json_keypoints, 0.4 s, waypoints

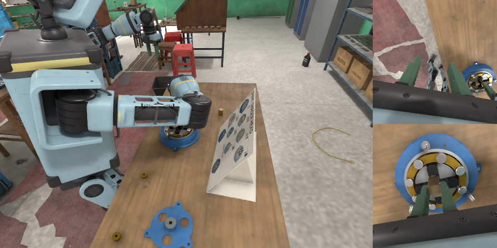R 407 -21 105, 0 0 -100, -64 -77 0, 21. L 460 378 318, -1 0 -100, 38 -93 0, 50. Base. Camera 41 -794 745, 36 70 -62, 87 -50 -6
{"right": {"points": [407.3, -21.4, 225.4, 420.1, -5.1, 105.4, 393.9, -36.9, 105.4]}, "left": {"points": [460.3, 378.7, 438.4, 473.0, 345.8, 318.4, 446.3, 410.8, 318.3]}, "base": [0.0, 0.0, 0.000]}

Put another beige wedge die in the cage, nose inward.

{"right": {"points": [407.7, -21.6, 215.8, 413.8, -13.4, 95.8, 401.0, -28.9, 95.8]}, "left": {"points": [460.2, 378.6, 438.4, 472.9, 345.8, 318.4, 446.2, 410.8, 318.4]}, "base": [0.0, -0.1, 0.000]}
